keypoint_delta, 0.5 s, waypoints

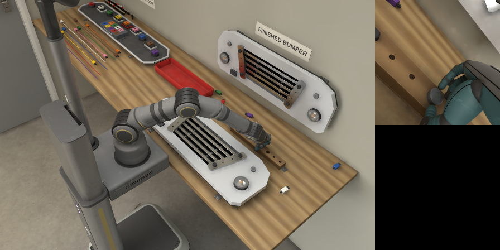R 329 1141 1011, 0 100 1, 78 -1 63, 18, tips 14 18 90, 14 61 90, 5 37 63. Base. Camera 1162, 0 70 71, 100 0 0

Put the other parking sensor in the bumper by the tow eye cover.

R500503500504500504493501495t501504501i501494501m500500500 B500500500
